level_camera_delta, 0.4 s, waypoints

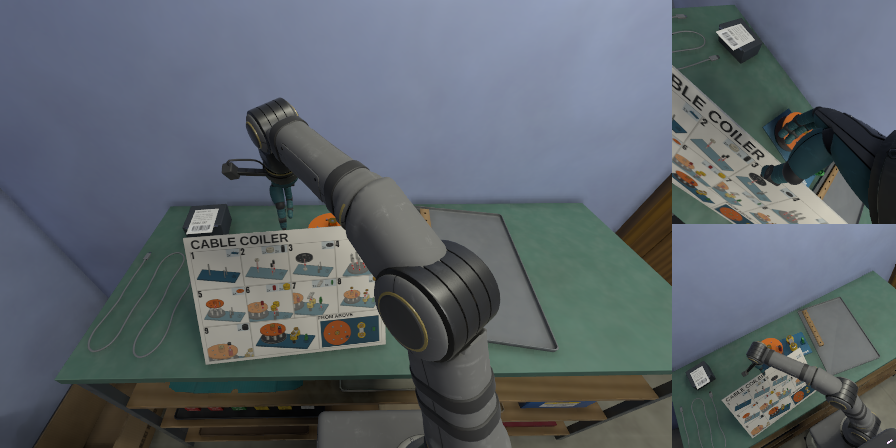R -105 381 433, 3 95 -32, -9 32 94, 45, tips 13 11 104, 18 68 105, 4 68 105. Base. Camera 674, 0 67 74, 100 0 0

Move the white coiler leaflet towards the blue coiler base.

R500467500t500500500i500500500m501501500 B500500500
